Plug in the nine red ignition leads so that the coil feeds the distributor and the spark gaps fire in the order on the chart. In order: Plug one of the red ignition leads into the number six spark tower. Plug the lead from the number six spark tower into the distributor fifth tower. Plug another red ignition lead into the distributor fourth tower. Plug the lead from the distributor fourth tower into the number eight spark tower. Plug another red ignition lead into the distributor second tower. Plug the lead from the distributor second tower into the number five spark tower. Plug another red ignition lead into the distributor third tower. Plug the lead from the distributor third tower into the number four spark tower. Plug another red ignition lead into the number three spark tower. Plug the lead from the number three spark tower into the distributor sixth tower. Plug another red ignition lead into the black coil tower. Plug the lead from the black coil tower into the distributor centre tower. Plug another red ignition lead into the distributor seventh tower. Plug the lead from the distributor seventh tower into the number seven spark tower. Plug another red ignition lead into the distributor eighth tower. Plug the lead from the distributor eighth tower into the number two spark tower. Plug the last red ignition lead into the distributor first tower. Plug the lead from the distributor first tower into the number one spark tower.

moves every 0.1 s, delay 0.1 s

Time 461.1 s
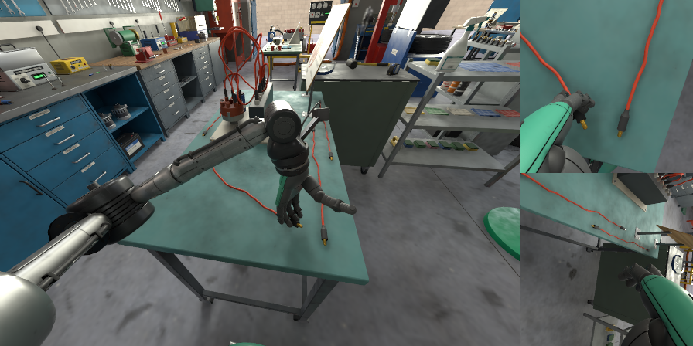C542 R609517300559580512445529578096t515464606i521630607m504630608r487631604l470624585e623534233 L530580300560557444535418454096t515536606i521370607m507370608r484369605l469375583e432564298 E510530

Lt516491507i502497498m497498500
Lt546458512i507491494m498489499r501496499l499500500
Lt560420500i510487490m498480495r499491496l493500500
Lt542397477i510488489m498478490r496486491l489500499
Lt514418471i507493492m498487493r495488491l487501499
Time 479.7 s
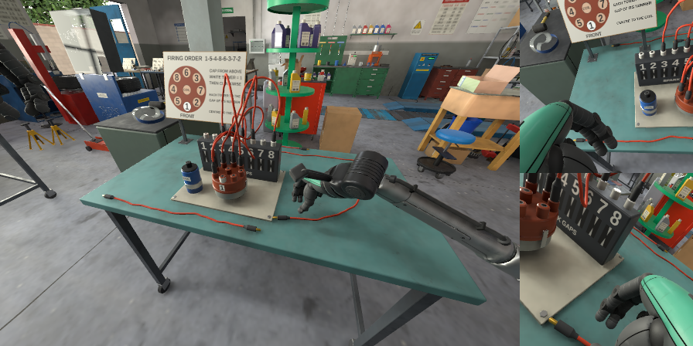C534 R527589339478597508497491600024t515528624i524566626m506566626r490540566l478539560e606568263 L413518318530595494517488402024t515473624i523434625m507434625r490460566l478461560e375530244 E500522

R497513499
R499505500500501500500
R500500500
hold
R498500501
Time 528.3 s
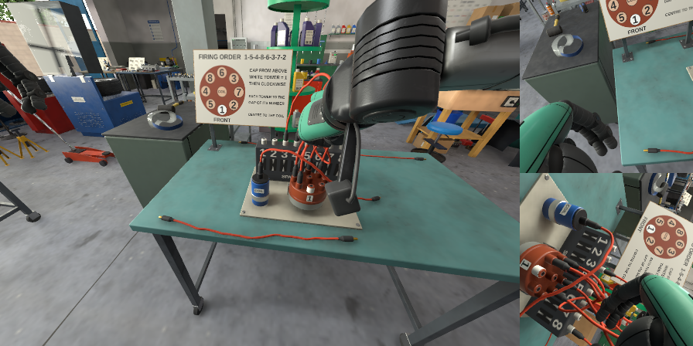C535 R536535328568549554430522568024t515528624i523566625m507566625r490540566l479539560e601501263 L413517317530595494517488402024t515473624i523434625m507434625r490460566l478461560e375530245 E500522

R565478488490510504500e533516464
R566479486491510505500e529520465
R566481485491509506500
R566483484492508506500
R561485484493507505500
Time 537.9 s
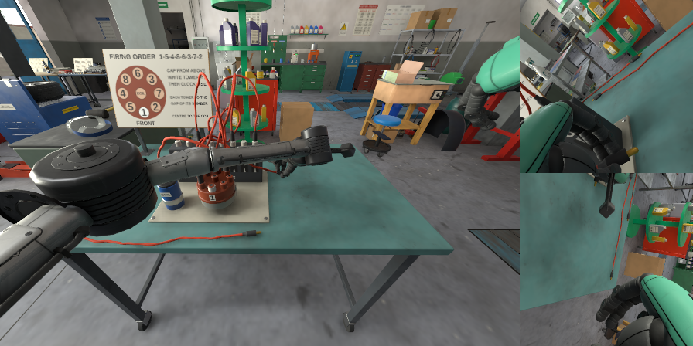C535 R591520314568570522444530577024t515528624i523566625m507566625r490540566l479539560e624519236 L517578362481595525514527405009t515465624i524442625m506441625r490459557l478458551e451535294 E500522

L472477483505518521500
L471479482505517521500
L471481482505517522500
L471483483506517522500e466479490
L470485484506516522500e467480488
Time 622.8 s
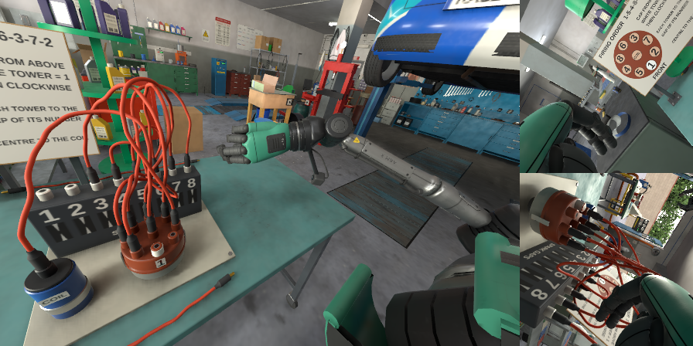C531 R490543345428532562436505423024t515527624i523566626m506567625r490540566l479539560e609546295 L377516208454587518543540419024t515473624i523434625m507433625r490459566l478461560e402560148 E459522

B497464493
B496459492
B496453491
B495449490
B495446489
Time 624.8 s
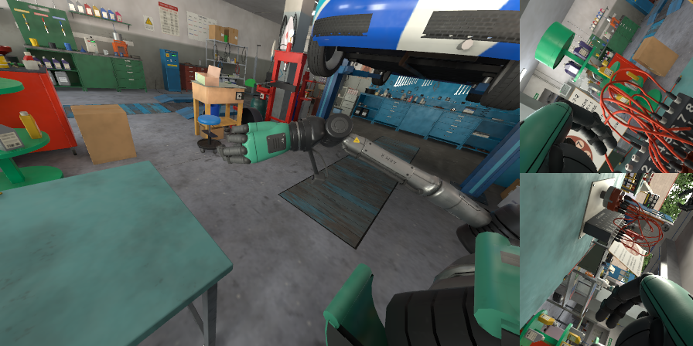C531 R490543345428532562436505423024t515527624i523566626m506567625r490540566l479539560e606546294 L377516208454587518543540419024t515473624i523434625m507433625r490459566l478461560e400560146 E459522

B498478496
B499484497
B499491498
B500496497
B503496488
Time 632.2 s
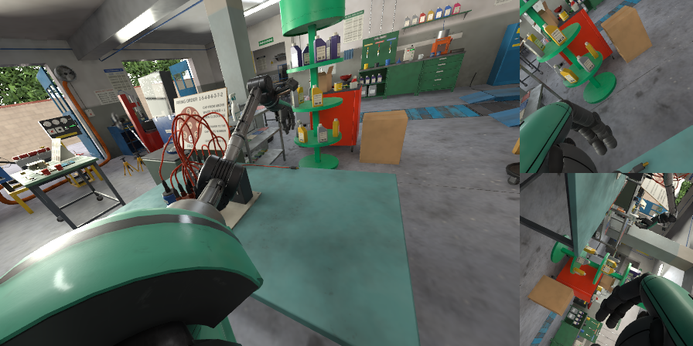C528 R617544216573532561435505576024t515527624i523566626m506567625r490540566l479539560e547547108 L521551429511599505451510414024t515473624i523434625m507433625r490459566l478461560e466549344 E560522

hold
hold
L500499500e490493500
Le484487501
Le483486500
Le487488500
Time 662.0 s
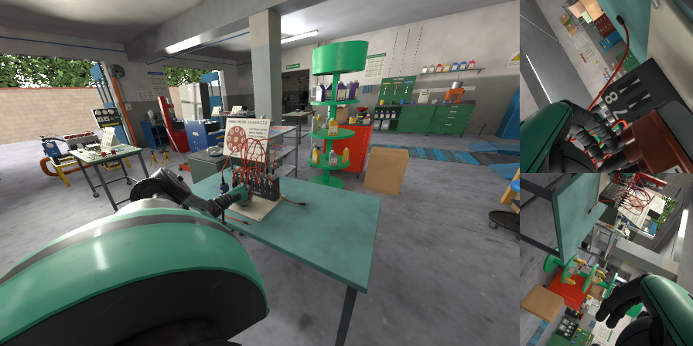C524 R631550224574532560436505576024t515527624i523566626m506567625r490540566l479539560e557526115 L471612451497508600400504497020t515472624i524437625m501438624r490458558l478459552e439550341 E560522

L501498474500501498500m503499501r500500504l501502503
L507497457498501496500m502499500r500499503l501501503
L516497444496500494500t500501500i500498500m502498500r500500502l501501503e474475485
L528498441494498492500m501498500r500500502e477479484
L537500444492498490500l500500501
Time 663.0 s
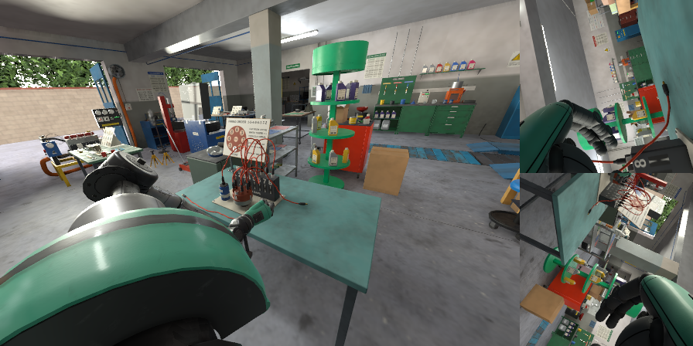C524 R631549224574532560436505577024t515527624i523566626m506567625r490540566l479539560e557526115 L499612404499531595405529489024t515472624i524434625m506434625r490460566l479461559e426537333 E560522

L554499461486500488500
L555498462486500489500
L555497463485501489500
L555496463485501489500
L554495463484501490500
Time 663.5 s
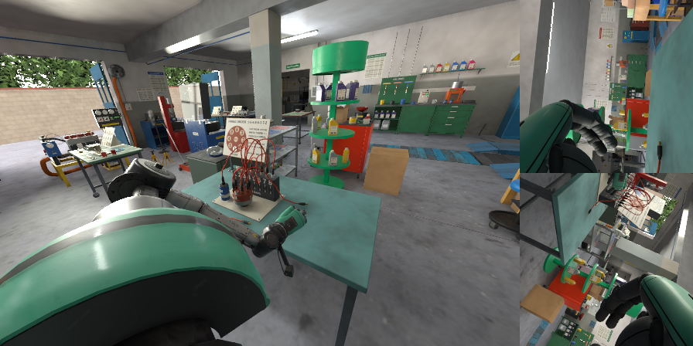C524 R631550224574532560436505577024t515527624i523566626m506567625r490540566l479539560e557526115 L528612383508555583413544479024t515472624i524434625m506434625r490460566l479461559e433543338 E560522

L554494464484501490500
L554493464484501490500
L554492463484502491500
L554490463483502492500e537513510
L553489463483502492500e541512508
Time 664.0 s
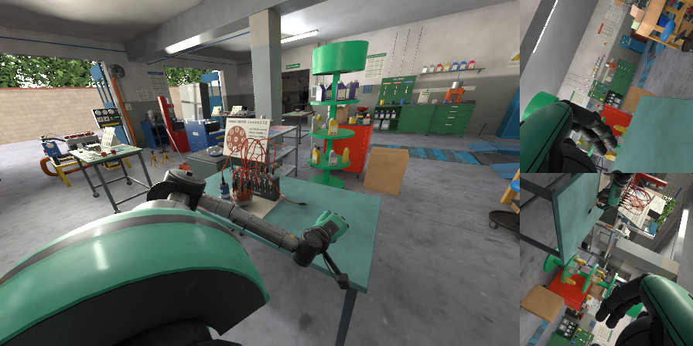C524 R631549224574532560436505577024t515527624i523566626m506567625r490540566l479539560e557526115 L554610365519573566420550468024t515472624i524434625m506434625r490460566l479461559e448552344 E560522

L552488463483501492500e542511506
L551488462483501493500e543509504
L549486463483501494500
L538489470487501496500
L525492480491501497500
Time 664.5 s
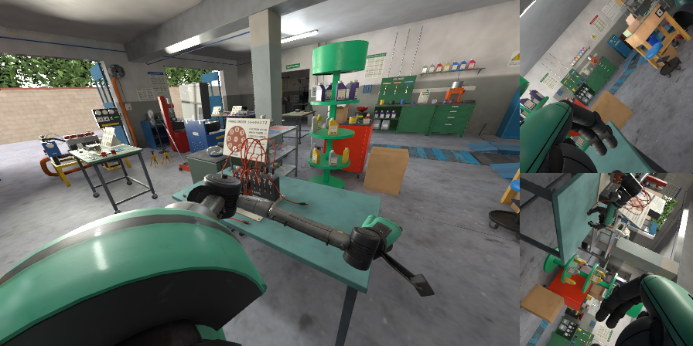C524 R631549224574532560436505577024t515527624i523566626m506567625r490540566l479539560e557526115 L584604342531587538425547453024t515472624i524434625m506434625r490460566l479461559e471557347 E560522

L512496490
L503498497498500499500
hold
hold
hold
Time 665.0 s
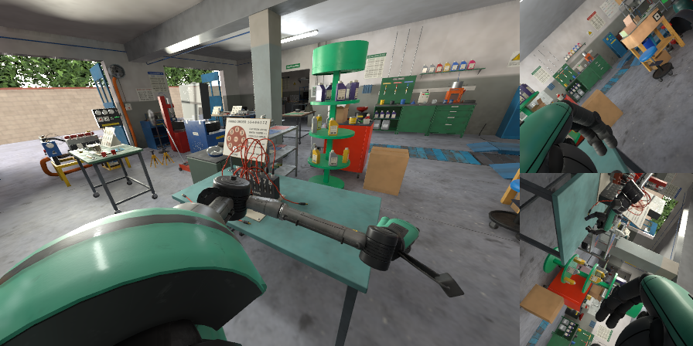C524 R631549224574532560436505577024t515527624i523566626m506567625r490540566l479539560e557526115 L589602338532589532426545450024t515472624i524434625m506434625r490460566l479461559e477559346 E560522

B503502506
B509504515
B516508526
B523511536
B528515546
B533517554
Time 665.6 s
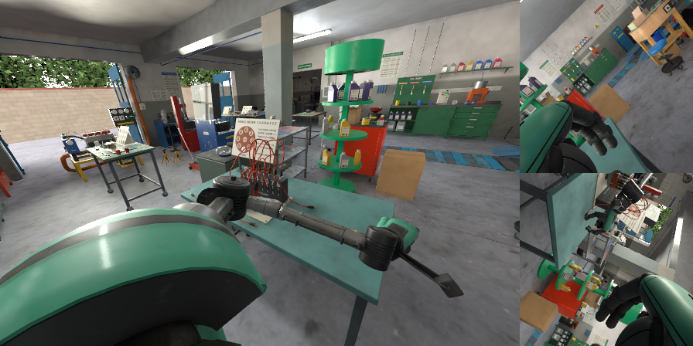C524 R631549224574531560436505576024t515527624i523566626m506567625r490540566l479539560e558526116 L589602338533589533426545450024t515472624i524434625m506434625r490460566l479461559e477559347 E560522

B536519560
B539521565
B541522569
B542523570
B541522568
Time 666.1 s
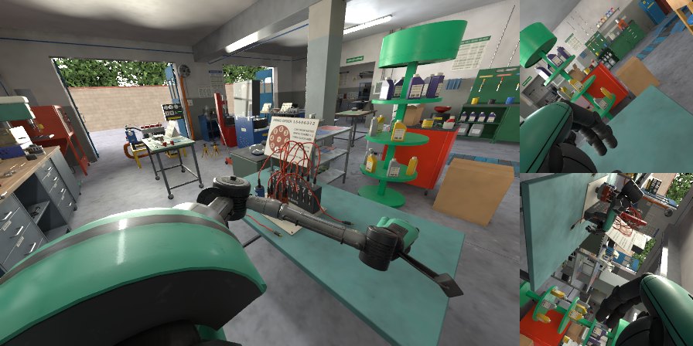C524 R631549224574532560436505576024t515527624i523566626m506567625r490540566l479539560e557526115 L589602338533589532426545450024t515472624i524434625m506434625r490460566l479461559e477559347 E560522

B539521565
B537520562
B533518555
B528515547
B523512538
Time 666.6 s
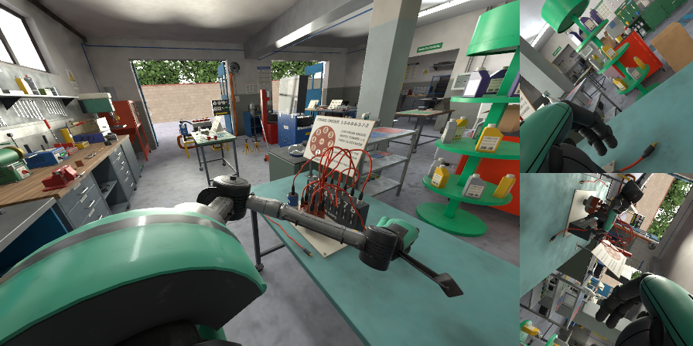C524 R631550223574532560436505576024t515527624i523566626m506567625r490540566l479539560e557526114 L588603338532589532426545450024t515472624i524434625m506434625r490460566l479461559e476559346 E560522

B517508528
B510504517
hold
hold
hold
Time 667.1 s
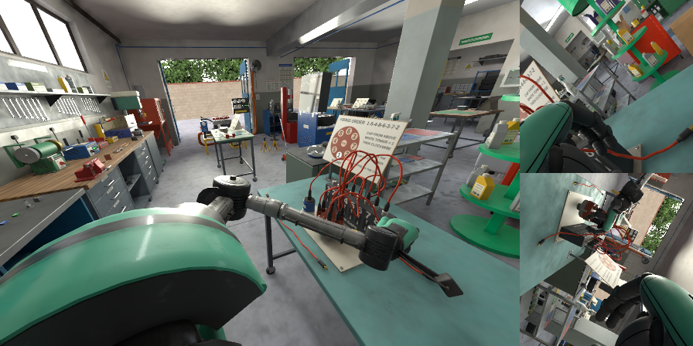C524 R631550223574532560436505577024t515527624i523566626m506567625r490540566l479539560e557526114 L588603338532589532426545450024t515472624i524434625m506434625r490460566l479461559e476558346 E560522

hold
hold
hold
hold
hold
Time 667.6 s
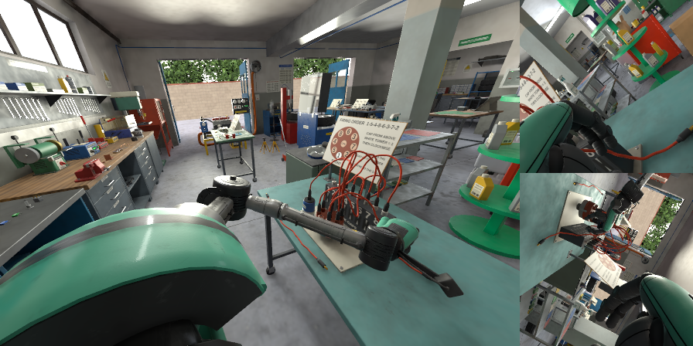C524 R631549223574532560436505576024t515527624i523566626m506567625r490540566l479539560e557526114 L589603338532589532426545450024t515472624i524434625m506434625r490460566l479461559e477559346 E560522

L500487500499500500500
L503478502497500500500
L519486509491499501500
L536503517486497502500
L544521519484497502500
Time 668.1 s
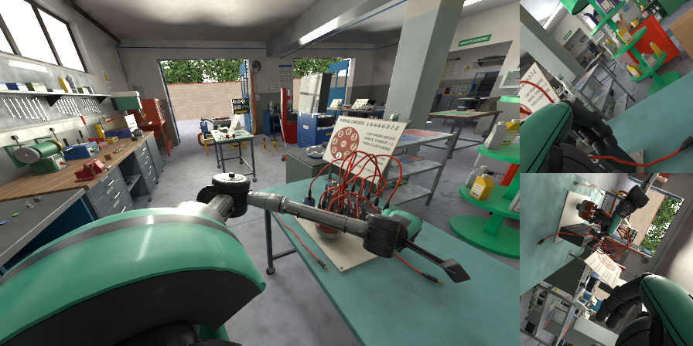C524 R631549224574532560436505577024t515527624i523566626m506567625r490540566l479539560e558526115 L592597339532591527426542447024t515472624i524434625m506434625r490460566l479461559e479557347 E560522

L542535517484497502500e535510490
L538543515486497501500e535512487
L534546512487496501500e534515484
L529551508487496501500e533519481
L525551504487497501500e530519479
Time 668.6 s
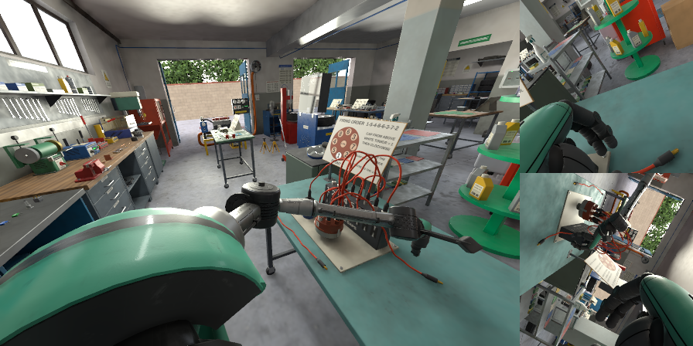C524 R631550224574532560436505577024t515527624i523566626m506567625r490540566l479539560e557526115 L613615346527596503428522434024t515472624i524434625m506434625r490460566l479461559e497563340 E560522

L517541501490498500500e523515482
L509528499494498500500
L503515499
hold
hold
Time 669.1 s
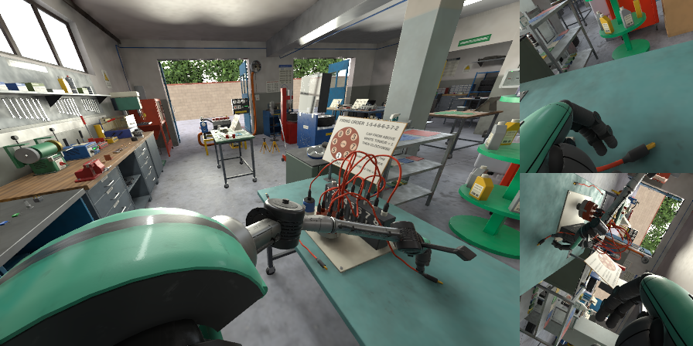C524 R631550224574532560436505577024t515527624i523566626m506567625r490540566l479539560e557526115 L621633347525596489430510429024t515472624i524434625m506434625r490460566l479461559e508569332 E560522

hold
hold
hold
L506504499500499500500
L512508498499497500500
L515510496499497500500
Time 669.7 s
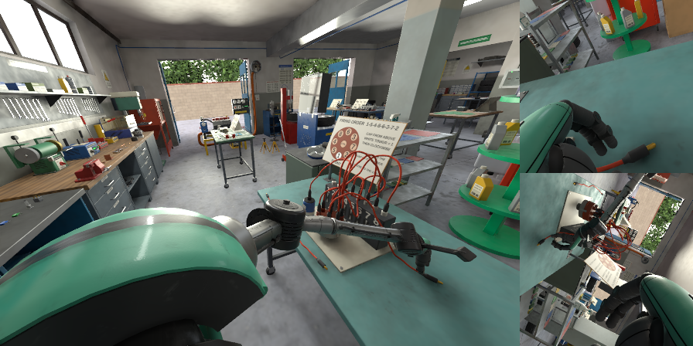C524 R631550224574532560436505577024t515527624i523566626m506567625r490540566l479539560e557526115 L622634347526596489431510428024t515472624i524434625m506434625r490460566l479461559e509570332 E560522

L514509497500497500500
L510509497
L506509497
L502510498
L501509499500499500500
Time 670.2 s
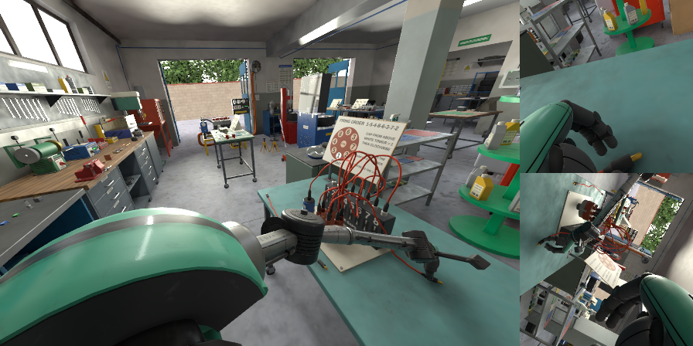C524 R631550224574532560436505577024t515527624i523566626m506567625r490540566l479539560e557526115 L627639345526596489434510426024t515472624i524434625m506434625r490460566l479461559e517572324 E560522

L500508500
L500506500
L500503500
hold
Lt500500501
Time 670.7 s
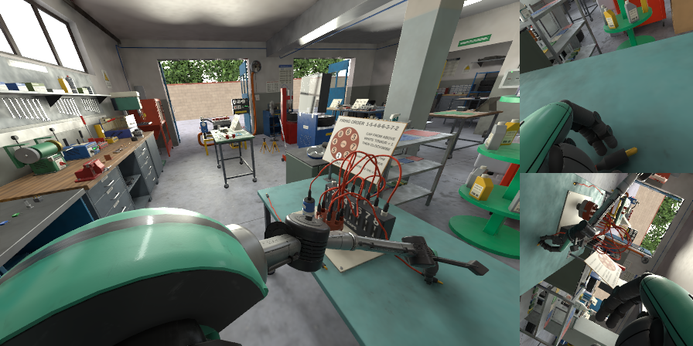C524 R631550224574532560436505577024t515527624i523566626m506567625r490540566l479539560e557526115 L628643345526596490434510425024t515472624i524434625m506434625r490460566l479461559e518573322 E560522

hold
Lt500499501i500501501m500503500
Lt500495500i500504500m500505500
Lt500495500m500505500
Lt500494500i500506500m500505500
Lt500495500m500505500
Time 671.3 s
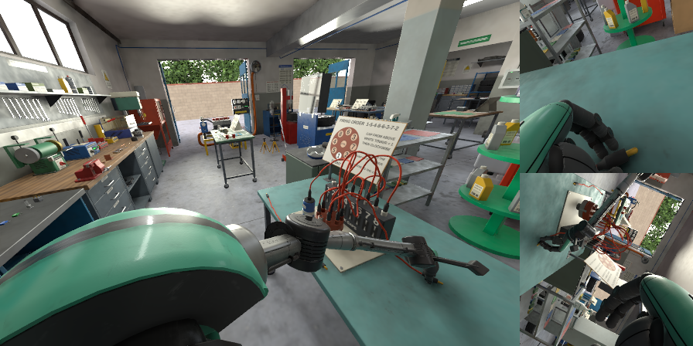C524 R631550224574532560436505576024t515527624i523566626m506567625r490540566l479539560e557526115 L628643345526596490434510425015t515468625i524437625m506438625r490460566l479461559e518573322 E560522

Lt500495500i500505500m500505500
Lt500498499i499502499m500501499
L500502500t500489496i499506498m500504497r500500499l500500499
Lt501479492i498509496m499509495r500500497l500500497
Lt502473489i498513496m499512495l501500497
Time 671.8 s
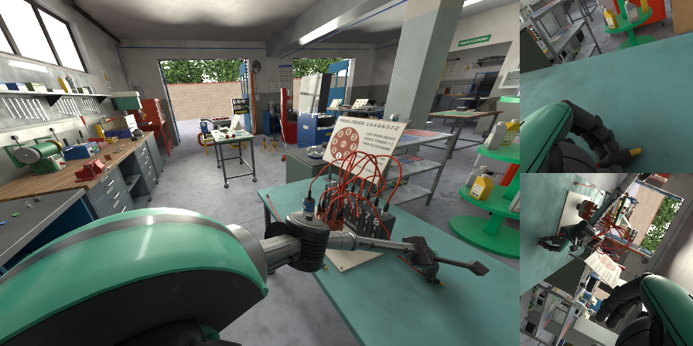C524 R631550224574532560436505576024t515527624i523566626m506567625r490540566l479539560e557526115 L628643345526596490434510425010t515466624i524440625m506441625r490460565l479461559e518573322 E560522

Lr500500497
L500502501t503475490i497512496m500511495r500500497l501499498
Lt503476490i497513495l501499498
L500502500r500500497l500500498
Lr500500497l500500498
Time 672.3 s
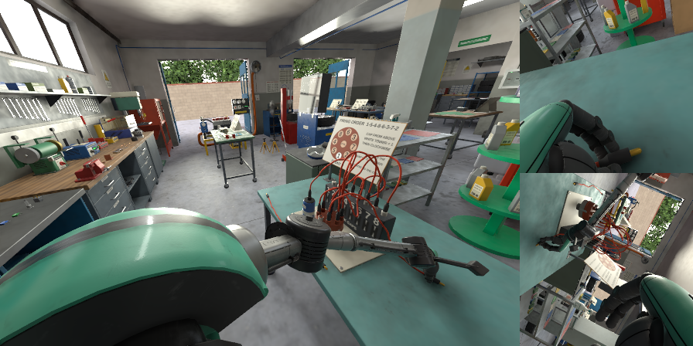C524 R631550224574532560436505577024t515527624i523566626m506567625r490540566l479539560e558526115 L628643345526596490434510425008t515465624i524441625m506442625r490460561l479460555e519573322 E560522

hold
Li498512495r500499497l500499498
hold
hold
L500497500
L500494501r499499499l500499499
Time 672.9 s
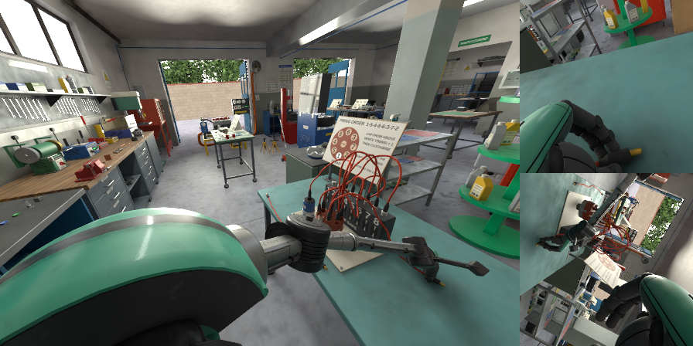C524 R631550224574532560436505577024t515527624i523566626m506567625r490540566l479539560e558526115 L628643345526596490434510425008t515464624i524441625m506442625r490459557l479460552e519573322 E560522

L500487503501501500500t503479492i497511496m499510495
L498480505502501501500t502483494i498508497m499508496
L495463505503502503500r500499499
L493449503504505504500i498509497m500507497
L491443499506511506500t502481493m500508496e487473522
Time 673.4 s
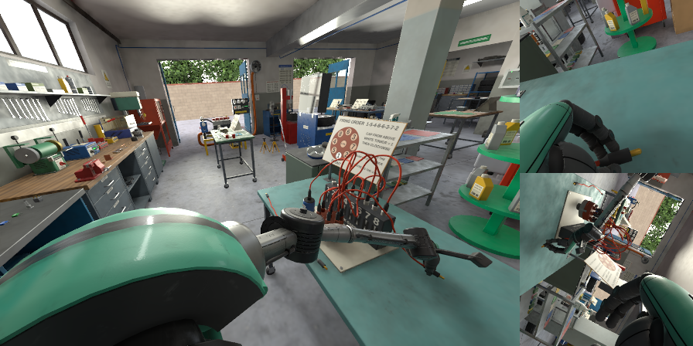C524 R631550224574532560436505576024t515527624i523566626m506567625r490540566l479539560e557526115 L627634346524597492433510426009t515465624i524440625m506442625r490458556l478459551e516570326 E560522

L490447495508516508500t503479492i498511497m500509496e489472519
L489454491510519509500t503477491i498512496m499511495
L489462489511521509500t503476490i498513495
L489466489511521508500
L488469489511521507500
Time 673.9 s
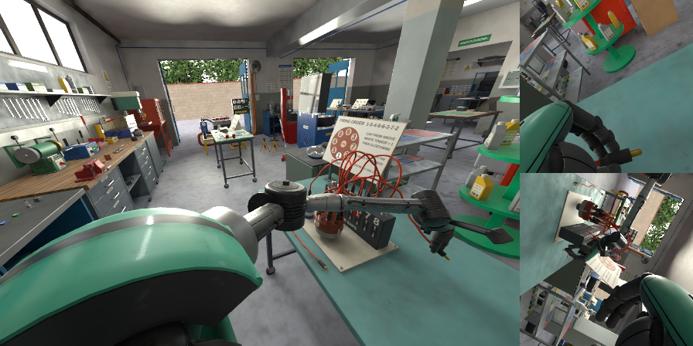C524 R631550224574532560436505576024t515527624i523566626m506567625r490540566l479539560e557526115 L621609344511599504414511450008t515465624i524441625m506442625r490457556l478459551e509558336 E560522

L486471489511521506500
L486473489511521505500
L485474489512521504500
L484474490512521502500e483485510
L482476491512520501500
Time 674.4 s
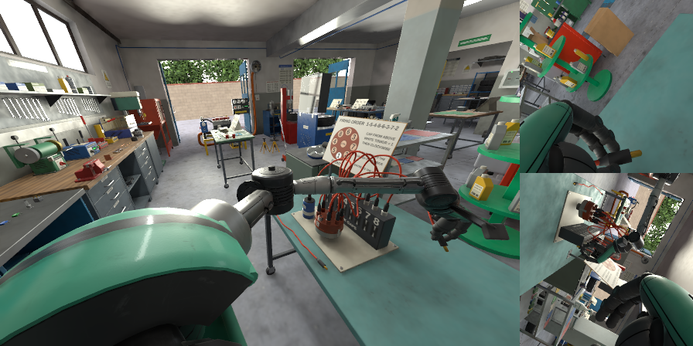C524 R631550224574532560436505576024t515527624i523566626m506567625r490540566l479539560e557526115 L615595340506598520402509484008t514464624i524441625m506442625r490457556l478459551e503551340 E560522

L480476491513520499500
L479477491513520498500
L478477492512520497500
L478478493512520495500
L477479494512520494500
